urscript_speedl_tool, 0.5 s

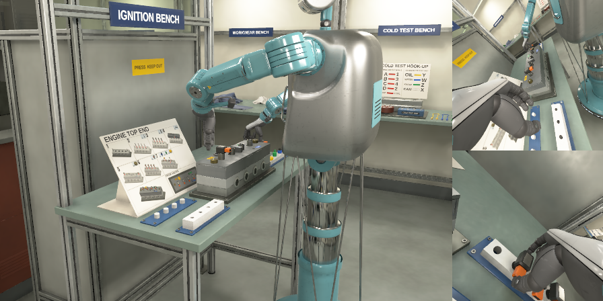R 133 488 2030, 0 100 0, -88 0 48, 33, tips 15 13 124, 16 78 125, 6 43 67. L -56 307 1274, 0 100 0, 3 0 -100, 32, tips 16 -23 124, 24 -70 125, 6 -70 125. Base. Camera 572, 0 25 97, 100 0 0

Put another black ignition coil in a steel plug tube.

speedl(in_tool([0.024, -0.004, -0.106, 0.02, -0.01, 0.00]), a=5) # right
rq_move(207) # right
set_thumb([0.000, 0.000, 0.000]) # right
set_index([0.000, 0.000, 0.000]) # right
set_middle([0.000, 0.002, -0.006]) # right
speedl(in_tool([0.000, 0.000, 0.000, 0.00, 0.00, 0.00]), a=5) # left
rq_move(170) # left
set_thumb([0.000, 0.000, 0.000]) # left
set_index([0.000, 0.000, 0.000]) # left
set_middle([0.000, 0.000, 0.000]) # left
set_base([0.000, 0.000, 0.000])
